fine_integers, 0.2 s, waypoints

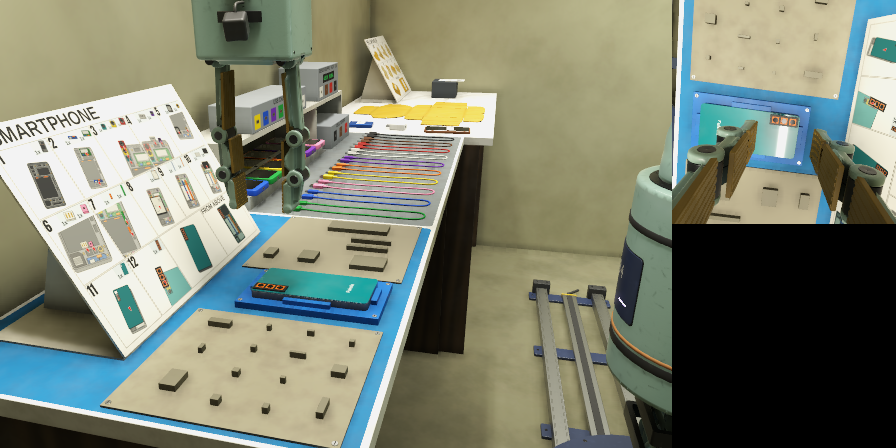R 648 314 966, 0 0 -100, 100 1 0, 60. Camera 363 976 1181, 26 -90 -35, -96 -27 -1
64800,31382,96593,22146,22263,-55,5979

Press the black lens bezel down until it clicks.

done
